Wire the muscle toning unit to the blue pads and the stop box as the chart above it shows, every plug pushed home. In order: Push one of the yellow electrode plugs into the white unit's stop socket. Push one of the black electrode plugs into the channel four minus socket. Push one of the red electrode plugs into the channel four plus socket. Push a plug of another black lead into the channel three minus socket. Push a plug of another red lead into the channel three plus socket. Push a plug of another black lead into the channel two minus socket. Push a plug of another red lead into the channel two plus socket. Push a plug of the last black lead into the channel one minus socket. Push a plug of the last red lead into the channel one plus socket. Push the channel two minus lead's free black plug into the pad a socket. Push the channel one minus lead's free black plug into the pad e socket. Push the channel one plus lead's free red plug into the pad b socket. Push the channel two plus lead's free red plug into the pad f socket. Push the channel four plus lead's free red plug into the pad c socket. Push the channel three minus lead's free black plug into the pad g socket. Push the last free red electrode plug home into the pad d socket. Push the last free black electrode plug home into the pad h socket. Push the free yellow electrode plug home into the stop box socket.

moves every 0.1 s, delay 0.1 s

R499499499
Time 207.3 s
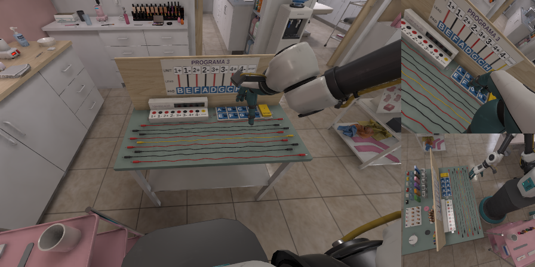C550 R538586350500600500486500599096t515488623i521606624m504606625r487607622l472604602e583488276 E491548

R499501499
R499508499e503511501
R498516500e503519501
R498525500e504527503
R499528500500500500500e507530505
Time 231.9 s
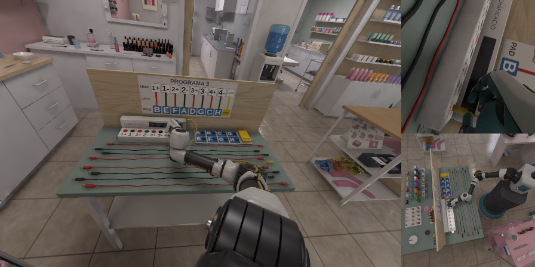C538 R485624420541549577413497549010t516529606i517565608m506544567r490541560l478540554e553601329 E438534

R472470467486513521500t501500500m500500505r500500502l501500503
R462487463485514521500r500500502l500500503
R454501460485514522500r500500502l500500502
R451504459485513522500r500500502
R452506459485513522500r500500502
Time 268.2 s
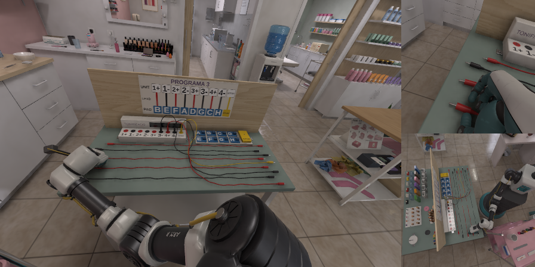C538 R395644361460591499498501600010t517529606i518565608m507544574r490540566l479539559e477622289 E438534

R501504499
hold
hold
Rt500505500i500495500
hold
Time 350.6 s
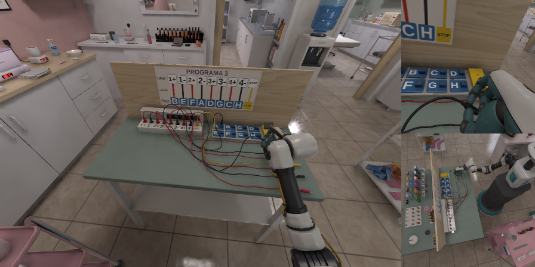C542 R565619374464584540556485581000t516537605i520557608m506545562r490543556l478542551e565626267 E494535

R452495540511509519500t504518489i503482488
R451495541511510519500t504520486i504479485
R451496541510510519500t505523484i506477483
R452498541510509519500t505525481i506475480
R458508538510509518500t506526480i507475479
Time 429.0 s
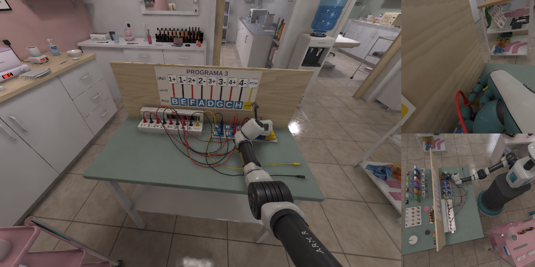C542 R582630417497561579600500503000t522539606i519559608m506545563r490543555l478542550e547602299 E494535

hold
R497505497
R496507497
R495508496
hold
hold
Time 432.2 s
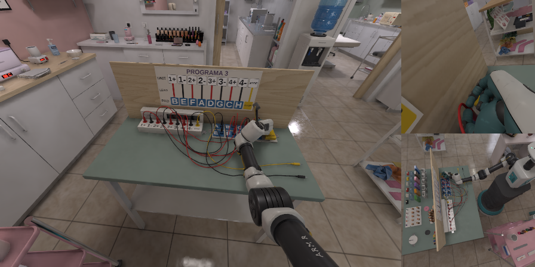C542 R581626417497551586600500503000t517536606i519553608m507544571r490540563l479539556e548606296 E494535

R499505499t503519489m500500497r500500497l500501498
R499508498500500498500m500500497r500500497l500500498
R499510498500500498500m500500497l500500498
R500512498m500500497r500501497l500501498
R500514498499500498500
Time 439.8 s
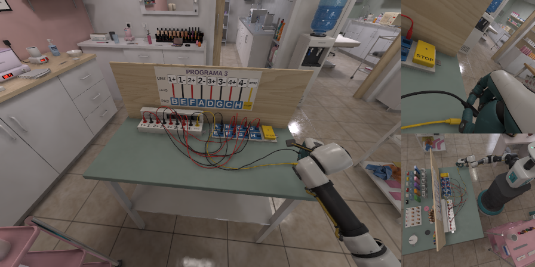C542 R605622358503595532558472577000t518537605i518557607m507544563r490541557l478541552e597615250 E494535

R476492533519519517500t501514492i503486491m500501500r500502499
R473494535519519516500t502517491i504483489
R473495536519518516500t503519488i505481486
R473495536520518516500t503522486i505478484
R472495536520518517500t502518489i504481487m500500499r499501499l500501499
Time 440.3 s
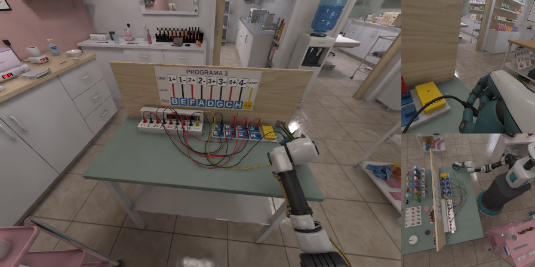C542 R593618377493578562586473543000t517537605i518557607m507545563r490543556l478541551e568626266 E494535

R471496535519518517500t502516491i504483489
R472498536519518517500t502512494i503487491
R478508537518517516500t502511494
R485519537517516514500
R492523529513512511500t502513493i503486490m500500501r500500501
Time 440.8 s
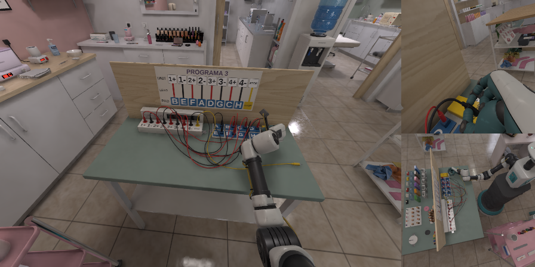C542 R581619397497552586599492508000t517537605i518557608m507545562r490543555l478542550e549621280 E494535

R496519519508507507500t503517491i504483488l501500501
R499510509504503504500t503519489i504481486
Rt503516492i504484489m500500499r500500499
Rt502512494i502487491l500500499
R500498498i503487491r500500499
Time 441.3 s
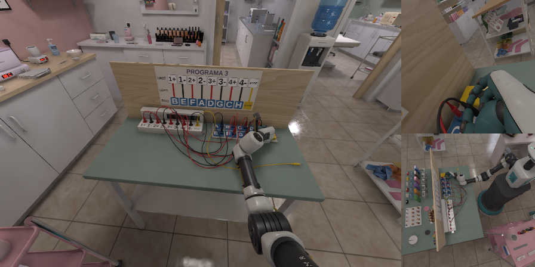C542 R579626405501543590600500498000t517537605i518557607m507545562r490543556l478542551e547618283 E494535

hold
hold
hold
R500498500
hold
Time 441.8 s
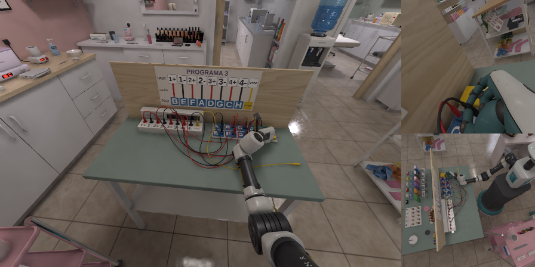C542 R580626405501543590600500498000t517537605i519557607m507545562r490543555l478542550e547618284 E494535

hold
hold
hold
hold
hold
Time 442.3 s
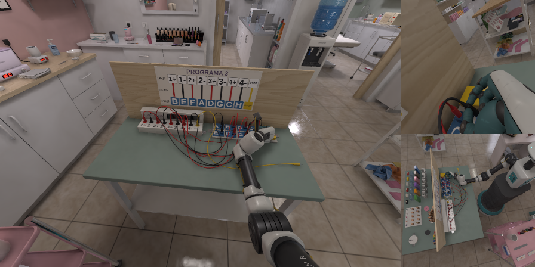C542 R580626405501543590600500498000t517537605i519557607m507545562r490543555l478542550e547618284 E494535

hold
hold
hold
hold
hold
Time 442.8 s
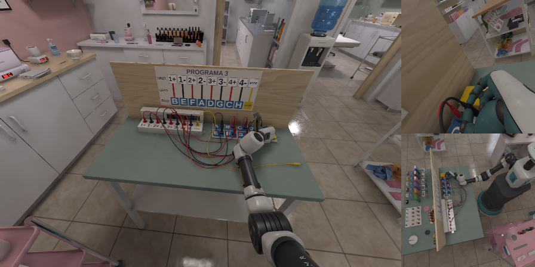C542 R580626405501543590600500498000t517537605i519557607m507545562r490543555l478542550e547618284 E494535

R500500500502500499500
R500502500
R500503500
R499501499501500500500t503512495m500500501r500500501l501500501
R499500499
R499501498
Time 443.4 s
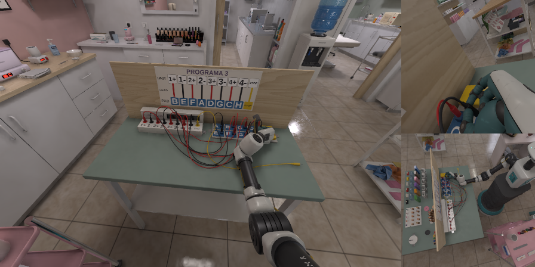C542 R580628405502541591600500498000t517536606i519557607m507545562r490543556l478542550e548619283 E494535

R499500497
R498499496
R498499496
R499500496
R499501494
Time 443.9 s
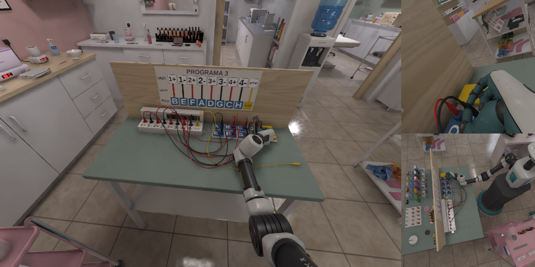C542 R580628404502541591600500498000t517536606i519557607m507545562r490543556l478542551e548619282 E494535

R499502492t503515492i504484488
R499504494t503518490i505482486
R499506496t503521487i505479483
Rt503524485i506477481
Rt504526482i507475478
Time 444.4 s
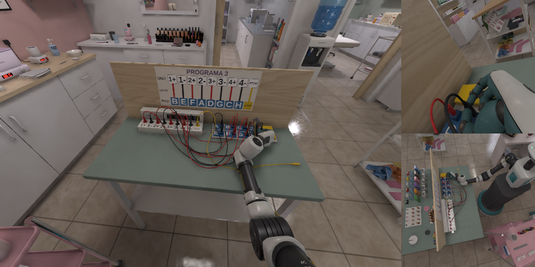C542 R580629403502540592600499498000t518536606i519557608m507545562r490543556l478542551e548621281 E494535

Rt504527481i507474477
Ri507474476
hold
Rt502522486i505478482
R499501498t501509495i502490494
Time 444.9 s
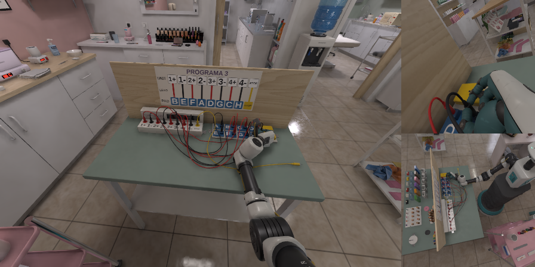C542 R580630403502540592600499498000t519537606i519558608m507545562r490543556l478542551e548621281 E494535

R499500498t500499500i500501500
R499498498t500497500i499503500
R500496499t500495502i499504500
R500492499498500500500t500496501
R500488499495500500500t500498500i500502500m500499502r500499501l500499501
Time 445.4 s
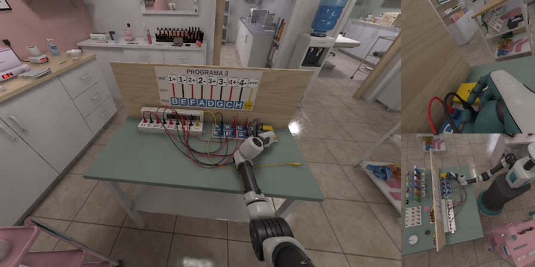C542 R580630403502541591600500498005t519533607i518561608m507545562r490543556l478542551e548620281 E494535

R499488499494500500500t499500499m500499505r500500503l500500503
R498490499495500500500t499500499m500500506r500498506l500499504
R498494499496500500500m500500506r500499503l501498506
Rm500500506r500497504
Rm500499505r500498503l500500502
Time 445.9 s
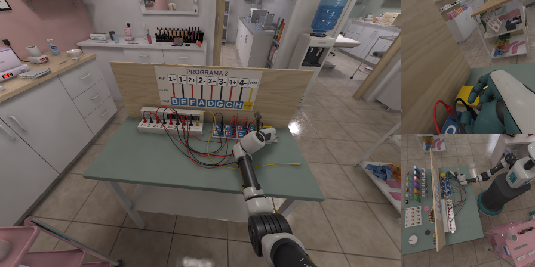C542 R580626402501549587600500498006t518532606i518562608m507544570r490541561l479540557e547619283 E494535

Rr500499503l500500502
Rr500500502
Rl501499502
Rr500501501
Rr500501501
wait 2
Rt500505500i501495500
hold
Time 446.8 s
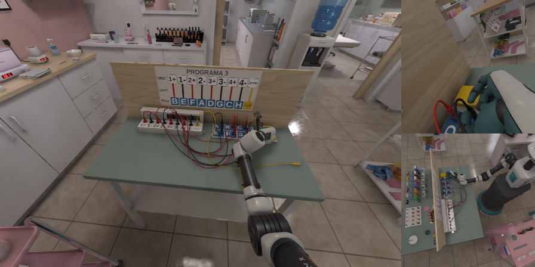C542 R580626402501549587600500498006t518532606i518562608m507543574r490540566l479539560e547619283 E494535

Ri500495500
Ri500495500
Ri500495500
Rt500497500i501495499
R499498499t500503498i501495497r500500499l500500499
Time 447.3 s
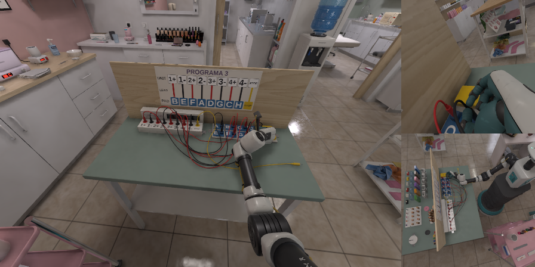C542 R580626402501549587600500498000t518536606i519555609m507543574r490540566l479539560e547619283 E494535

Rt501511494i502490493m500500497r500500497l500500497
Rt502518489i503486489
Rm500500497r500500497l501500497
R499499499t502517490i503484489m500500497r500500497l501501497
R499503499500500498500t501513493i502488492m500500497
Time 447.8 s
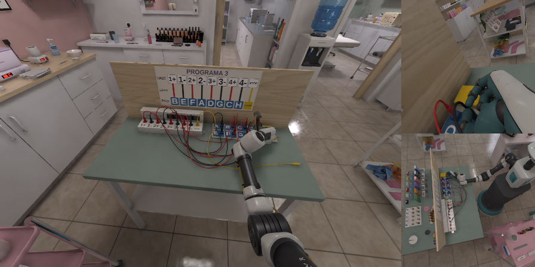C542 R580626403501549587600500498000t518536606i519554608m507543570r490540562l479539556e547619283 E494535

R499507499t501509496i502491495m500500497r500500497l500500498
R499510499500500498500t501511494i502489494m500500497l500500498
R499512498500500498500t501512493i501488492m500500497r500501497l500500498
R499514498499500498500t500514492i500487491m500500497l500501498
R500517498498500498500t501515492i502485490l500501498
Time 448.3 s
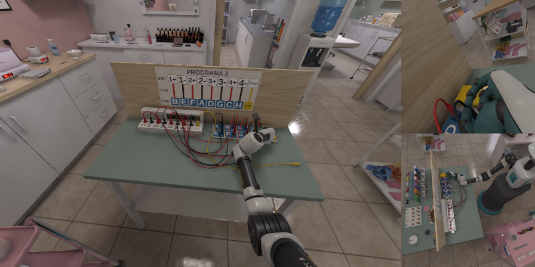C542 R580628403503547588600496499000t519537605i520553608m507544565r490541558l479540553e547619283 E494535

R500519498498501498500t501516491i503484489m500501498r499501499
R499520497t501517490i503483488l500501499
Rm500501499r500501499
R498516498498500500500r500501499
hold
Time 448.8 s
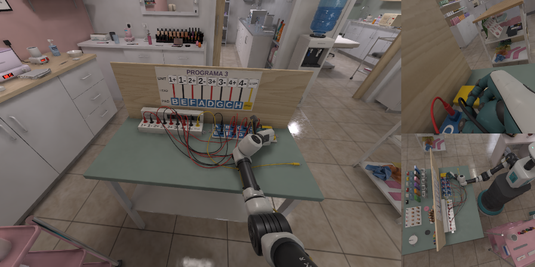C542 R580629404505546588600493498000t520538604i519553607m507545563r490542556l478542551e547619284 E494535

hold
R498512498498500502500t500516491r500501500
R498508498498500503500t500512494i502489492m500500502r500500501l500499501
R499503497498500504500t499501500i500501498m500499507r500499504l501497503
R499498495498500504500t498493502i498510500m499500508r500498508l501498507
R500493488t498490504i498511501r500499505l500499505
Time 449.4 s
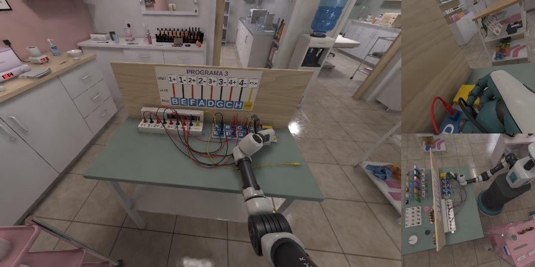C542 R580629403503548588600497498000t519538604i519555607m507544568r490542559l479540553e547619283 E494535

R500487480499499500500t498490503i498511501m500500502l500500503
R500473474494494495500t499496501i499505501m500500502r500500502l500500502
R500463472489488490500t500500499i500501500m500500502
R504464473485484486500i500499500m500500502r500500502
R508474475483482484500r500500502l501500501
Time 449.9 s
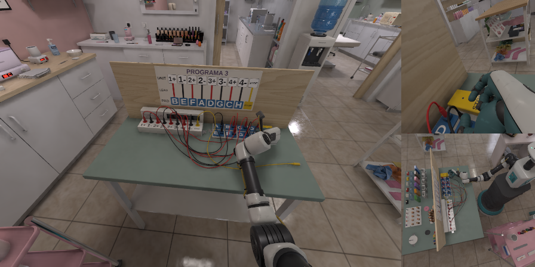C542 R580618392497557582599491510011t517529607i517566608m506544573r490541565l478539559e550624276 E494535

R513487479482481483500i500499500m500499501r500499501
R515497481481481483500
R517504482481481483500m500500501
R517506483482481483500
R517506483482481483500
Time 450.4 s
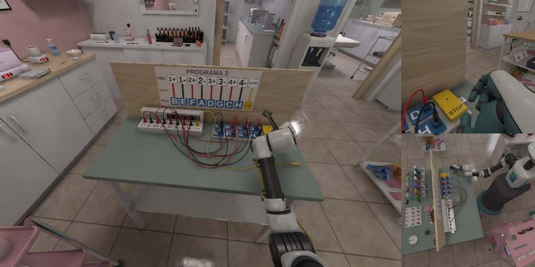C542 R587616381494582558584473547010t518529606i517565608m506544574r490540566l479539559e565624271 E494535

R517507482482481483500
R517506483482481483500
R517507483482481483500
R516507483482481483500
R516507482482482484500
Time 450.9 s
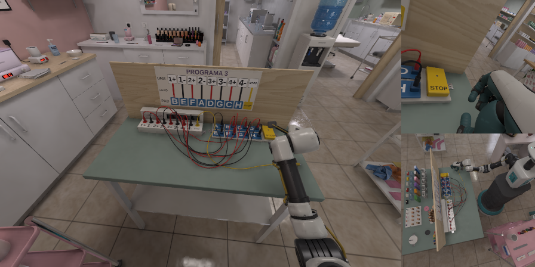C542 R597621372506596528554473580010t518529606i517565608m506544574r490540566l479539559e578620267 E494535

R516507482482482484500
R516508482483482484500
R516511481483482484500
R515515480484483485500
R512515482487487488500
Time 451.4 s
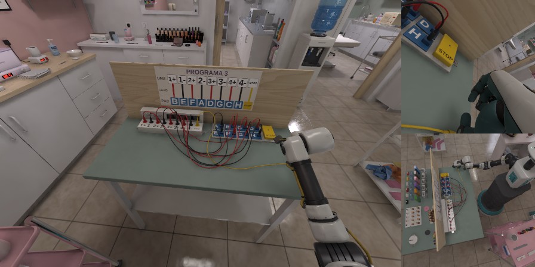C542 R606627362528596504520490597010t518529606i517565608m506544574r490540566l479539559e586618264 E494535

R509512486492491492500
R504506492496495496500
R501501496
hold
hold
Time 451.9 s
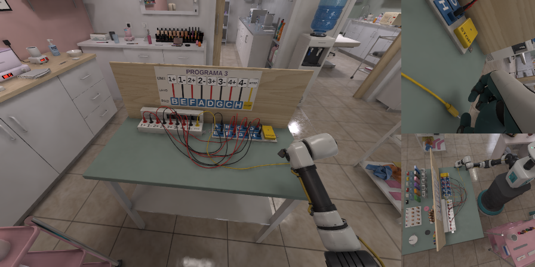C542 R609632357537593497508500600010t518529606i517565608m506544574r490540566l479539559e589617261 E494535

R499506499500501500500
R499513500500502500500
R499518500
R499517500500501500500
R499514499500501500500
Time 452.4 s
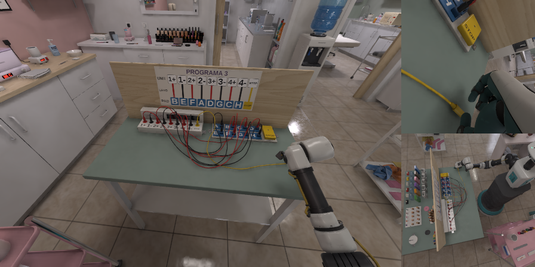C542 R609638357537593496510500600010t518529606i517565608m506544574r490540566l479539559e586620260 E494535

R499511499
R499508499
R499506499
R500503499
hold
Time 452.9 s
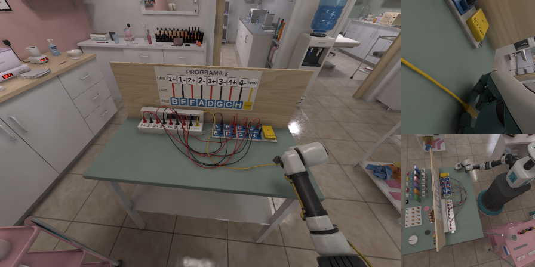C542 R610642357537593496511500599010t517529606i518565607m506544574r490540566l479539559e585621259 E494535

hold
Rt500504500i500496501
hold
Ri500496501
Rt500502500i500496500
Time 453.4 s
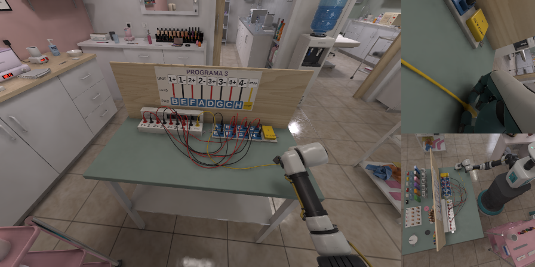C542 R610642358537593497511499599005t517533606i518562607m506544574r490540566l479539559e585621259 E494535

Rt500502500i500496500
Rt500498501i500496501
Rt500496500i500496501
Ri500496501
Ri500496501
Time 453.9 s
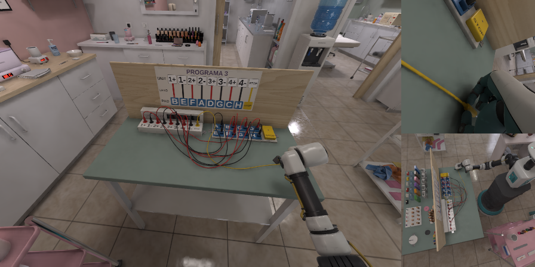C542 R610642357537593497511499599004t517531606i518557607m506544574r490540566l479539559e585621259 E494535

Ri500496501
Ri500496501
Ri500496500
Rt501505498i501496498
Rt502517492i503487491m500500497r500501498l500500498
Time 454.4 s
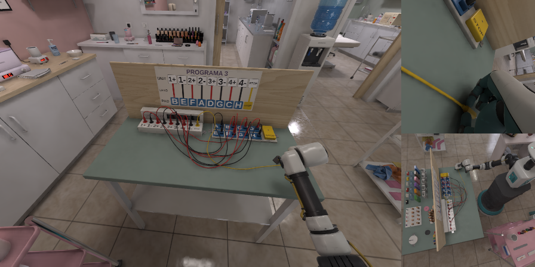C542 R610642358537593497511499599003t518531606i519554607m506544574r490540566l479539559e585621259 E494535

Rt503526484i505478482r500500497
Rt503528481i506475478m500500497r500500497l501500497
R499496498i506473478m500500497r500500497
R499486499m500500497r500500497l501500498
R500474504503502505500t504525483i507473477m500500497r500500497l500500498
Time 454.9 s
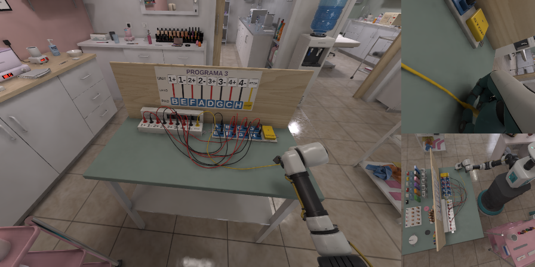C542 R610641357537593496511500599000t518536605i519555608m506544569r490540561l480539556e585620259 E494535

R501466511507505514500t503522486i506474480m500500497r500500497l500500498
R503466517510508522500t503518489i505477483m500500497l500500498
R504468520511509526500t502514492i504480487m500500497r500501497l500501498
R503472521511509527500t501510494i503484489m500500497l500501498
R501474523512508527500t502512493i504483488m500500497l500501498
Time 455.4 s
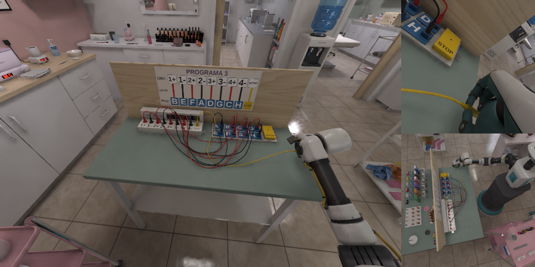C542 R610626366503600509525491596000t517535606i519555609m506544564r491541557l479540552e597609263 E494535

R498478526512508527500m500501498r499501498
R495483528512509526500t502514492i504482487r499501499l500501499
R493487531512509526500m500501499r499501499
R490491534512509526500r500502499l500501499
R489493535512509526500t502517490i505480484l500501500
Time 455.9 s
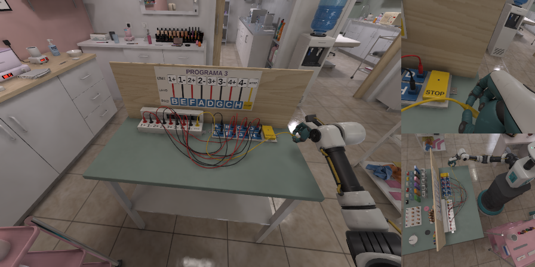C542 R606619383461587532545488589000t517535606i519555608m506545562r490542556l478541551e597605270 E494535

R488495536512509526500t503520487i506477481m500500501r500501500
R487495536512509527500t503523485i506475478
R486496536512509526500t504525482i507474475
R483503535512508525500t504526481i507473474
R479516533511508523500t504526482
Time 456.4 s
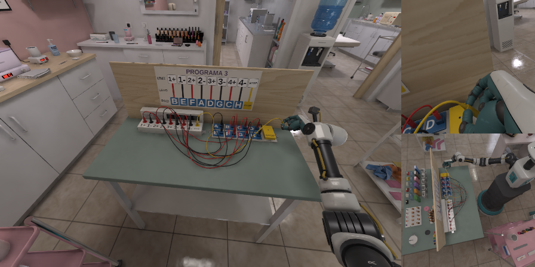C542 R599617402435553554561495579000t517536605i519555608m506545563r490543556l478542551e587604281 E494535

R478523526508506518500
R482522517505505511500
R488514508503503506500
R494507502t505524484i507473475
Rt505520487i506476479m500500499r500501499l500500499
